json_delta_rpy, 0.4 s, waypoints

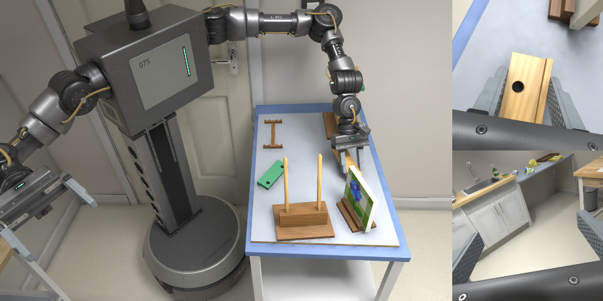R 487 -472 460, 98 12 -14, 11 -99 -6, 110. L 608 330 55, 42 -32 -85, -61 -80 0, 45. Camera 954 -467 894, -59 46 -66, 69 71 -11

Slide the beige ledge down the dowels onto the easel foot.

{"right": {"position": {"x": -0.1, "y": -0.1, "z": -0.1}}, "left": {"position": {"x": -3.9, "y": -12.6, "z": -0.2}, "rotation": {"roll": -0.1, "pitch": 0.0, "yaw": 18.2}, "grip": 0.32}}
